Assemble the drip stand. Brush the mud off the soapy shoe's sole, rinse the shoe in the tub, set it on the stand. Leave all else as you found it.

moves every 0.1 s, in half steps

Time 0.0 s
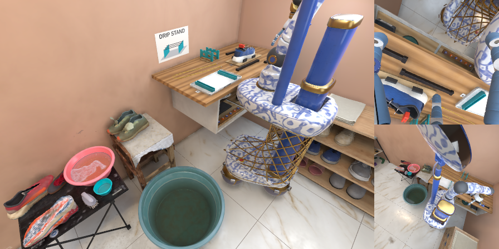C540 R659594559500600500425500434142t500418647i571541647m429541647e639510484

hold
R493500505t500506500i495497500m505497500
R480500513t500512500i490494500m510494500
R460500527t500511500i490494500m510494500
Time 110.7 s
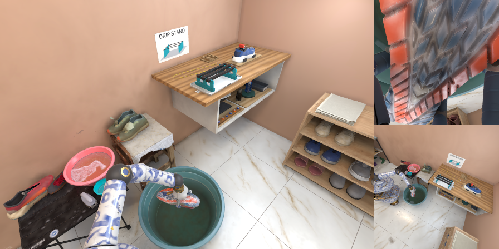C540 R482770393506598516534483592063t500445646i534518646m486520643e427650354

R500598500
R500600500e520584499
R500600500e519590495
R500600500e520590489
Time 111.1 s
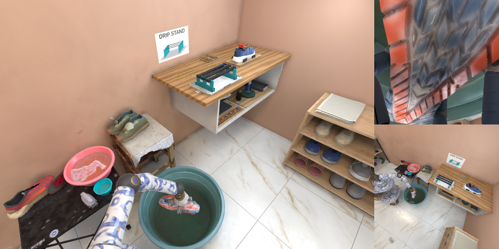C540 R482791393506599516534483592063t500445646i534518646m486520643e432668354

R500590500
R500582500
R500572500
R500564500
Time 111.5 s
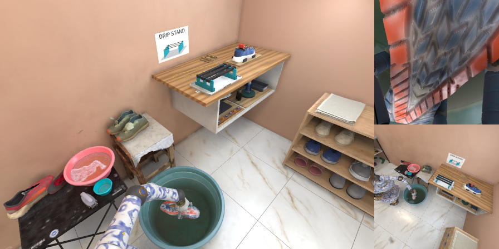C540 R482809393507599516534483592063t500445646i534518646m486520643e436684351

R500558500t500539492i476488491m521476485
R502558500
R500558502
R498558502t500539491m518473485
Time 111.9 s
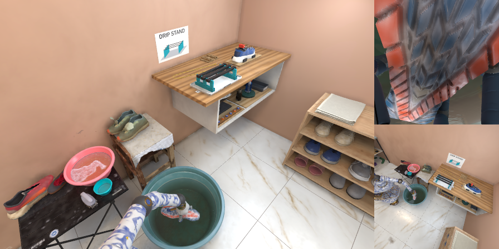C540 R482821393507599516535483592057t500446646i525520644m491522642e441697345

R486550502e529552466
R475536506e530528476
R470518514e516510490
R474508512
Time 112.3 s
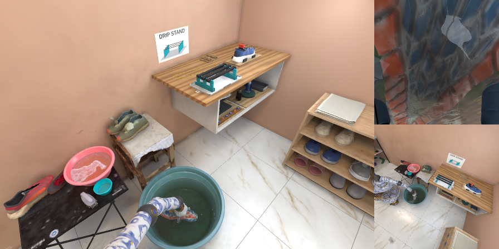C540 R478828394506599516534483592057t500447646i525520644m492523642e446704340

R498502502
R526502488
R545502480
R550502479
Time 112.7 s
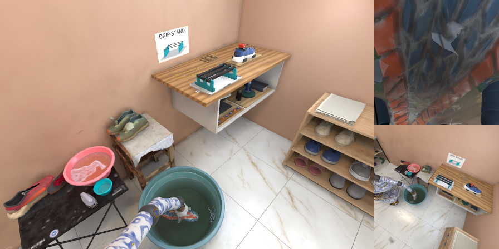C540 R481828393506599516535483592057t500447646i525520644m492523642e448704340

R547502481
R535502485
R505502497
R473502508
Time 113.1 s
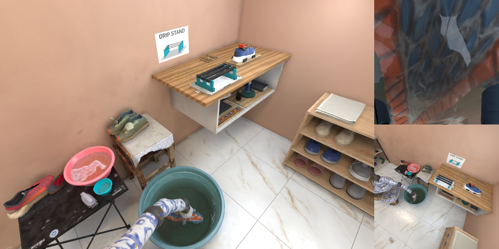C540 R488828391506599516535483592056t500447646i524520644m493523642e453704338

R453504516
R449504517
R455504516
R466502511
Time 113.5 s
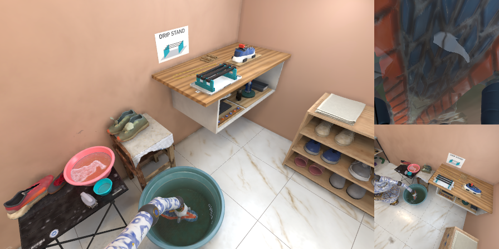C540 R478828395506598516535483592056t500447646i523520644m493523642e446704340

R496502499
R526502490
R547502481
R551502479
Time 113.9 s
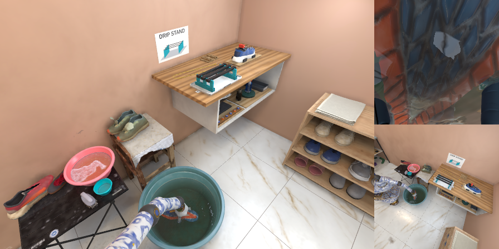C540 R481828393506599516535483592056t500447646i523520644m493523641e449704340

R545502480
R532502486
R504502499
R475504508
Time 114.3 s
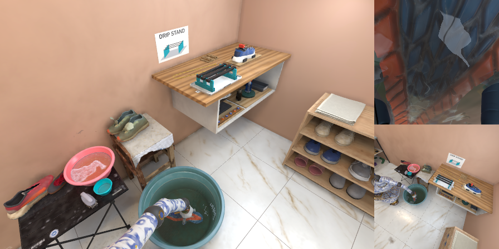C540 R487828391506599516535483592056t500447646i523520644m493523641e453704338

R454504514
R449502517
R455502516
R468502512
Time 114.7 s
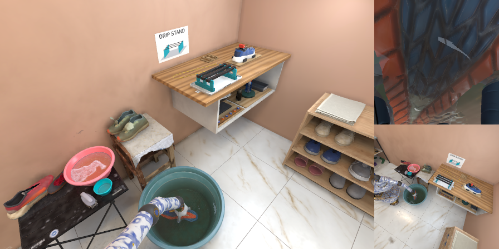C540 R479828394506599516534483592056t500447646i523520644m493523641e447704340

R496502499
R526502490
R547504481
R551502479
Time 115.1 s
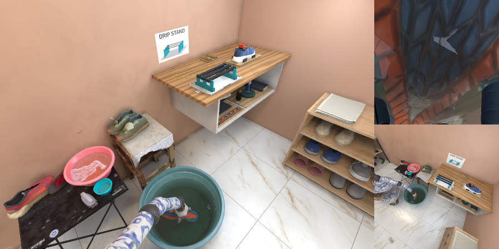C540 R481828393506599516535483592056t500447646i523520644m493523641e449704339

R545502480
R532502486
R505502497
R477500509
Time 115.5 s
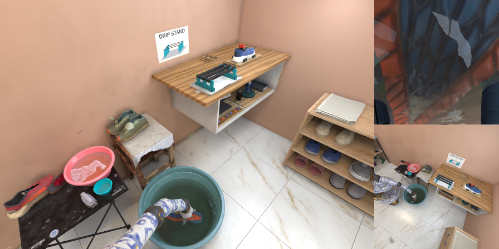C540 R488828391506599516534483592056t500447646i523520644m493523641e453704338

R468486512
R475470508
R487452504
R494442501
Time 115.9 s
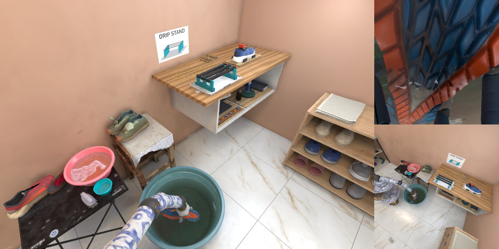C540 R483822393506598516534482592056t500447646i523520644m493523642e449695345

R498434498
R498430498
R500422498498500502500e492416525
R500416500494500501500e485418522
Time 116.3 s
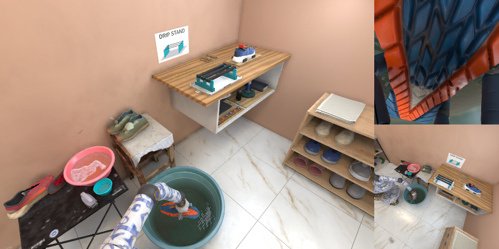C540 R482809393506598516534482592056t500447646i523520644m493523642e450677351

R500410500493500503500e481416518
R500404500492500503500e480414513
R498400502492500503500e474416510
R497400504492500503500e471422506
